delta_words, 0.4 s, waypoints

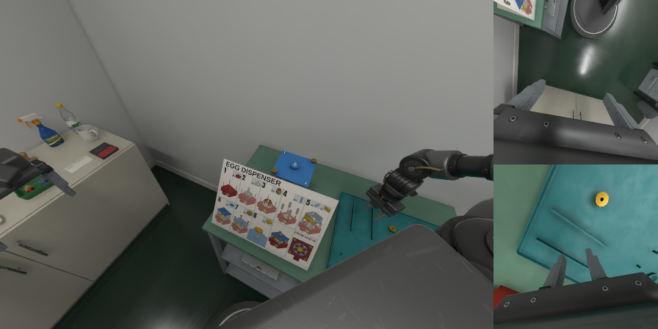R 510 673 363, 0 100 0, 34 0 -94, 37. L -403 316 166, 0 100 0, -39 0 -92, 110. Base. Camera 755, 0 73 69, 100 0 0

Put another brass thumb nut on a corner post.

R right 53 up 1 near 19 ccw 27 L left 1 B500500500
